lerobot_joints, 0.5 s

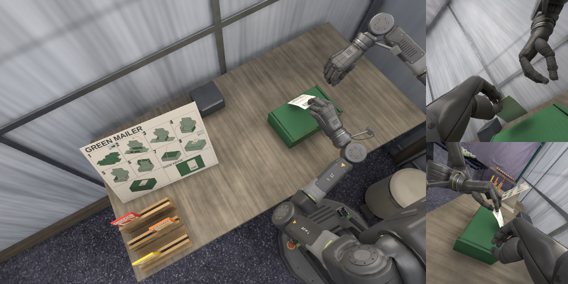R joints 64 27 -39 59 96 -95 -62, 537 -162 152, -13 18 -98, 2 98 18, 4, tips 15 37 124, 21 56 125, 4 57 125, -12 57 122, -27 59 110. L joints 31 8 -68 104 -63 -77 76, 496 -30 163, 88 6 -47, -47 -4 -88, 0, tips 14 -42 124, 23 -53 125, 6 -54 125, -10 -43 56, -22 -42 51. Torso joints 343. Base. Camera 178 430 1008, 39 -8 -92, -44 -89 -11
{"right_j1.pos": 63.6, "right_j2.pos": 27.0, "right_j3.pos": -39.0, "right_j4.pos": 59.5, "right_j5.pos": 95.9, "right_j6.pos": -94.8, "right_j7.pos": -62.5, "right_grip.pos": 4, "right_thumb_x.pos": 15.2, "right_thumb_y.pos": 37.4, "right_thumb_z.pos": 124.2, "right_index_x.pos": 21.2, "right_index_y.pos": 56.3, "right_index_z.pos": 125.4, "right_middle_x.pos": 4.5, "right_middle_y.pos": 56.7, "right_middle_z.pos": 125.3, "right_ring_x.pos": -12.4, "right_ring_y.pos": 56.6, "right_ring_z.pos": 121.6, "right_little_x.pos": -27.4, "right_little_y.pos": 58.8, "right_little_z.pos": 109.5, "left_j1.pos": 31.1, "left_j2.pos": 8.4, "left_j3.pos": -68.2, "left_j4.pos": 104.3, "left_j5.pos": -63.1, "left_j6.pos": -77.0, "left_j7.pos": 76.0, "left_grip.pos": 0, "left_thumb_x.pos": 14.4, "left_thumb_y.pos": -41.6, "left_thumb_z.pos": 123.8, "left_index_x.pos": 23.2, "left_index_y.pos": -52.6, "left_index_z.pos": 125.2, "left_middle_x.pos": 5.7, "left_middle_y.pos": -53.5, "left_middle_z.pos": 124.7, "left_ring_x.pos": -9.9, "left_ring_y.pos": -43.0, "left_ring_z.pos": 55.9, "left_little_x.pos": -21.9, "left_little_y.pos": -41.9, "left_little_z.pos": 50.6, "t1.pos": 342.6, "forward.pos": 0.0, "left.pos": 0.0, "turn_left.pos": 0.0}

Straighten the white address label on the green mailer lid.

{"right_j1.pos": 63.4, "right_j2.pos": 21.0, "right_j3.pos": -40.6, "right_j4.pos": 59.2, "right_j5.pos": 92.8, "right_j6.pos": -90.6, "right_j7.pos": -59.5, "right_grip.pos": 4, "right_thumb_x.pos": 15.2, "right_thumb_y.pos": 37.5, "right_thumb_z.pos": 124.8, "right_index_x.pos": 21.2, "right_index_y.pos": 56.5, "right_index_z.pos": 125.5, "right_middle_x.pos": 4.5, "right_middle_y.pos": 56.8, "right_middle_z.pos": 125.4, "right_ring_x.pos": -12.5, "right_ring_y.pos": 56.6, "right_ring_z.pos": 121.7, "right_little_x.pos": -27.5, "right_little_y.pos": 58.7, "right_little_z.pos": 109.5, "left_j1.pos": 29.2, "left_j2.pos": 7.8, "left_j3.pos": -69.2, "left_j4.pos": 101.1, "left_j5.pos": -66.3, "left_j6.pos": -77.0, "left_j7.pos": 80.4, "left_grip.pos": 0, "left_thumb_x.pos": 13.8, "left_thumb_y.pos": -48.8, "left_thumb_z.pos": 121.4, "left_index_x.pos": 22.3, "left_index_y.pos": -48.0, "left_index_z.pos": 123.1, "left_middle_x.pos": 5.6, "left_middle_y.pos": -49.9, "left_middle_z.pos": 122.8, "left_ring_x.pos": -10.2, "left_ring_y.pos": -42.5, "left_ring_z.pos": 55.8, "left_little_x.pos": -21.4, "left_little_y.pos": -41.5, "left_little_z.pos": 50.9, "t1.pos": 342.6, "forward.pos": 0.0, "left.pos": 0.1, "turn_left.pos": 0.0}
